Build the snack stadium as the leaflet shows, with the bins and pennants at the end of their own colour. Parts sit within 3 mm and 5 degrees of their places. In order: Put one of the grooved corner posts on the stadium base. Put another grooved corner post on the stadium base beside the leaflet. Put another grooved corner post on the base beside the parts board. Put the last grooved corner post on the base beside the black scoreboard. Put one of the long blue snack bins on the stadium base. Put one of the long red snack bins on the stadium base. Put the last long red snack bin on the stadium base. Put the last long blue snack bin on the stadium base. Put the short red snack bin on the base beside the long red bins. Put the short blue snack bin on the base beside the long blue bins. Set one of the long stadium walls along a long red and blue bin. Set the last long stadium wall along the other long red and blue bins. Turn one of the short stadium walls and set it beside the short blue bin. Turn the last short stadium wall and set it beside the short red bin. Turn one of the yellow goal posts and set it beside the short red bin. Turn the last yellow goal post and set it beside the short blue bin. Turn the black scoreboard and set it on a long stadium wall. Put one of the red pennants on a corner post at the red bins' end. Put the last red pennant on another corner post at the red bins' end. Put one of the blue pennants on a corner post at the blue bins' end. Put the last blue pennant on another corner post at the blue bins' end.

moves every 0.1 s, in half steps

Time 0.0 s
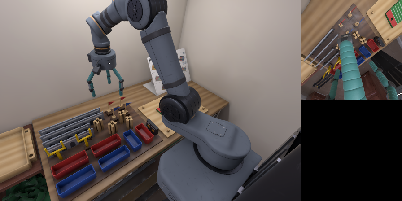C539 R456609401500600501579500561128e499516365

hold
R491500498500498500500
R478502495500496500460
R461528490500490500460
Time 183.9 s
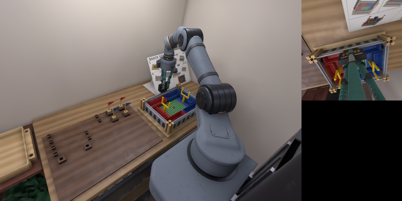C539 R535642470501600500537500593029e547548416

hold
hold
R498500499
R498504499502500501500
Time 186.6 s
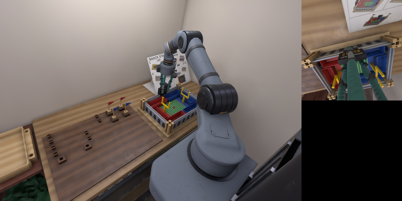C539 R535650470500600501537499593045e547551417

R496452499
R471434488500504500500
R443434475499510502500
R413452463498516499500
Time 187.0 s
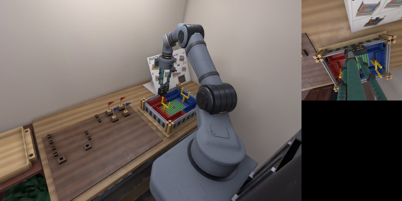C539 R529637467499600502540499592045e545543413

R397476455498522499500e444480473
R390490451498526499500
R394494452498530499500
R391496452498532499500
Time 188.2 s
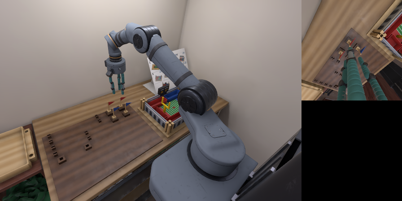C539 R461634438501600500588499548045e498546397

R407528461499518502500
R438536474500510503500
R471538488502504501500
R494524498
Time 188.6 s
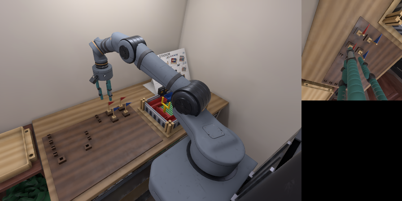C539 R444642430501600500593499538045e487555394

hold
hold
hold
R500520500
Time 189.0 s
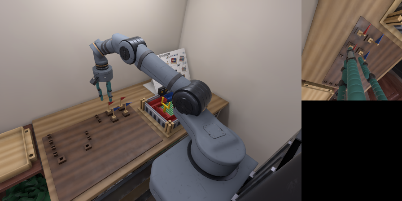C539 R444643430500600500593500538045e487555394

R502542501500498500500
R502556501
R500560500
R500564500
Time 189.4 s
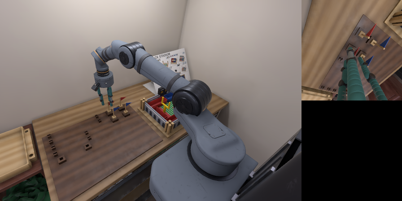C539 R444654430501600500592499539045e486561395

R500562500
R500550500
R499538502
R500526503
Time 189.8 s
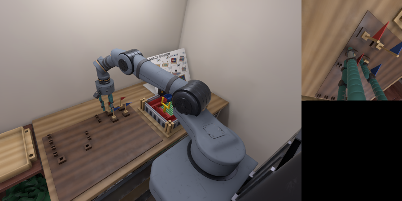C539 R444665430501600500592500539045e485569396

R500520500
R500510500
hold
hold
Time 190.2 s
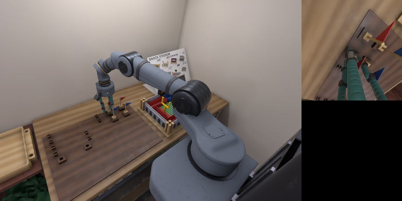C539 R444668430500600500592500539045e485570396

R500500500500500500474
hold
hold
hold
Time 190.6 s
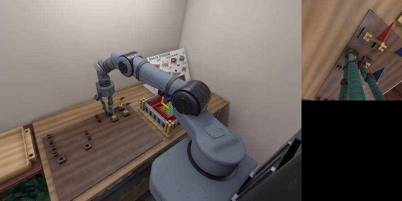C539 R444668430500600500592500539027e485570396

hold
hold
hold
R500500500500500500492
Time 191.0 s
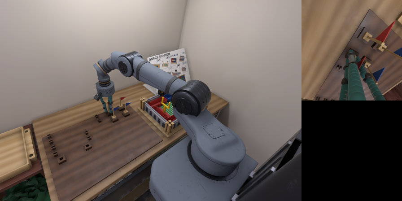C539 R444668430500600500592500539025e485570396

hold
hold
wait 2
R500484500
R502468501
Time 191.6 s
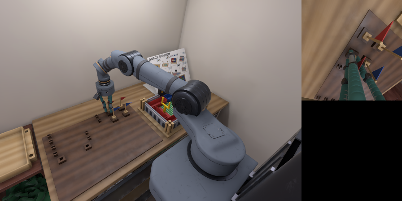C539 R444666430500600500592500539025e485569396

R503450500
R507438501
R523420507e530444499
R548410512
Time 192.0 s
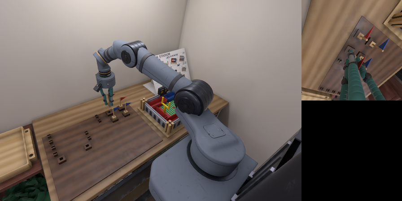C539 R447651431500600501592500539025e489559395

R578422519
R599442526
R610462528
R614474529497498497500
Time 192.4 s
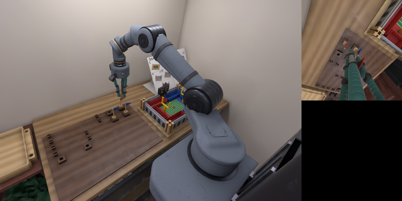C539 R469639437500600501592500539025e505544397

R616484530
R616492530
R612504529
R600516527
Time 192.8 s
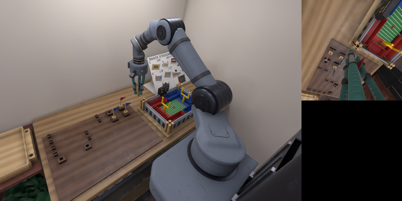C539 R494638443500600500592500540025e522537401

R565532519e542512515
R528540508
R506528500
hold
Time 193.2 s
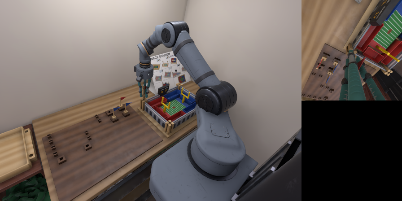C539 R500645445501600500592499540025e527540404

hold
hold
R502500501
hold
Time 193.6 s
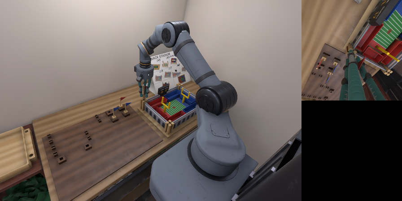C539 R500644445501600500592499540025e527540403

R499500502
R499500502
hold
hold
R500502500
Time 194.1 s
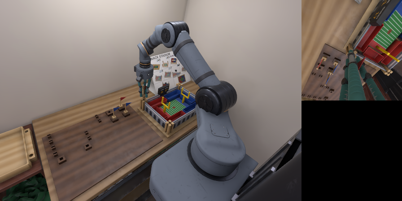C539 R500645445501600500592499540025e527540404

R500506497502500501500
R500510497
R500510497
R498510499
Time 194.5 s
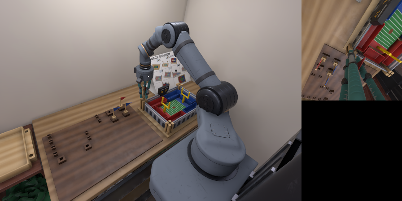C539 R500647444500600500592500540025e527541404

R500510500
R499510502
R500512500
R500512500
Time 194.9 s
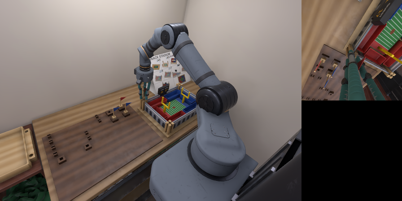C539 R500649444500600500592499540025e527542404

R500510500
R500508500
hold
hold
hold
